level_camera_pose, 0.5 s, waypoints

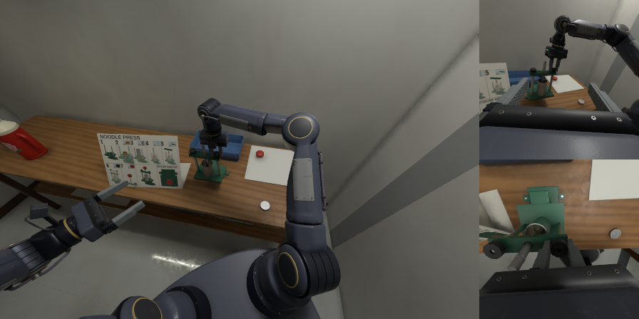R -104 527 507, 0 100 0, 99 0 -15, 29. L -319 417 237, 66 7 75, 75 -12 -65, 110. Base. Camera 788, 0 74 67, 100 0 0
R474632377500600500599500485029 L420604309566507575575488435110 B500500500

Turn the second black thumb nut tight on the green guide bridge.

R474632376500600500533500406017
